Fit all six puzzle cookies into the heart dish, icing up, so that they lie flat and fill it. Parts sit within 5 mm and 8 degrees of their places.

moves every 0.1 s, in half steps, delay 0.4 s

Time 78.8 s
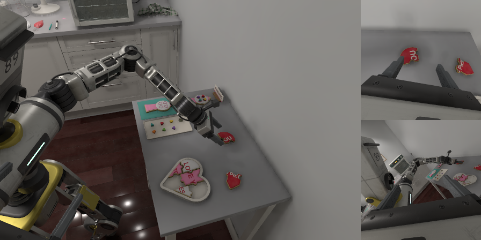C545 R450591300517518597589539476110e434651233 L553686411571571502503500400083e460623451

L501508502500498500500
hold
hold
hold
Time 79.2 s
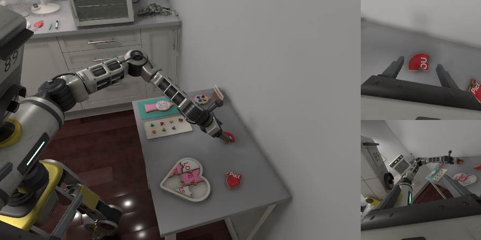C545 R450591300518518597589539476110e434651233 L557690418568571518526500403083e465624446

L507504502502500499497
L516510503
L516520503500500500497
L511528502
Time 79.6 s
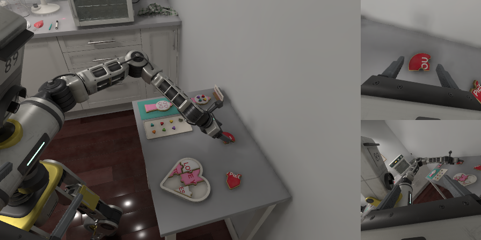C545 R450591300517518597589539476110e434651233 L558691418568571519527500404083e465625445

L505526502500500500497
L502520499
L500510500
hold
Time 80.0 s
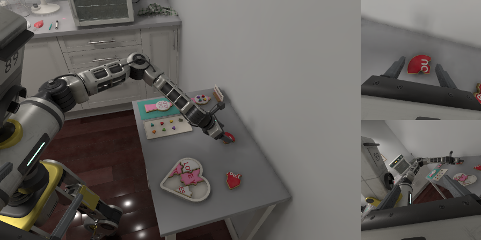C545 R450591300517518597589539476110e434651233 L560694419568571519527500404078e467626444

hold
L500500500500500500497
hold
L500500500500500500497
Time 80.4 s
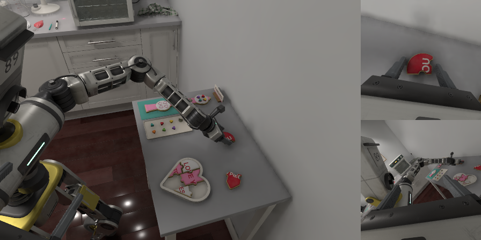C545 R450591300517518597589539476110e434651233 L561698419568571519527500404075e468628442

hold
L500500500500500500497
hold
L500500500500500500497
